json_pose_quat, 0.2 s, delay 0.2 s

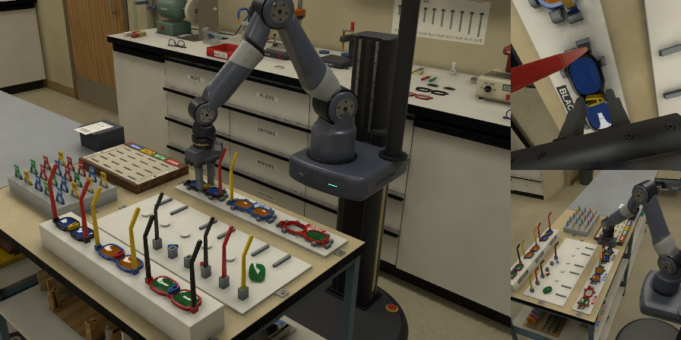R 444 -184 30, 0 0 -100, 100 -2 0, 31. Base. Camera 1452 892 730, -69 -60 -41, -66 75 1
{"arm": {"position": [0.444, -0.184, 0.030], "rotation": [0.002, -0.716, -0.698, 0.001], "gripper": 0.031}, "base": [0.000, 0.000, 0.000]}

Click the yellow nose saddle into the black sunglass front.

{"arm": {"position": [0.444, -0.184, 0.037], "rotation": [0.002, -0.716, -0.698, 0.000]}}
